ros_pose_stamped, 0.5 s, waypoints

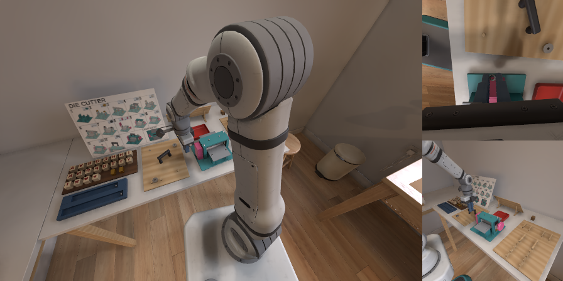R 429 172 128, -1 1 -100, 94 34 0, 10. Base. Camera 1 135 657, 65 -13 -75, -19 -98 0
pose: {position: {x: 0.4289, y: 0.1716, z: 0.1284}, orientation: {x: -0.575, y: -0.818, z: -0.001, w: 0.005}}
gripper: {position: 0.0104}
base: {forward: 0.0000, left: 0.0000, turn_left: 0.000}

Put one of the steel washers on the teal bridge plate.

pose: {position: {x: 0.4420, y: 0.0871, z: 0.1480}, orientation: {x: -0.575, y: -0.818, z: 0.002, w: 0.003}}
gripper: {position: 0.0079}
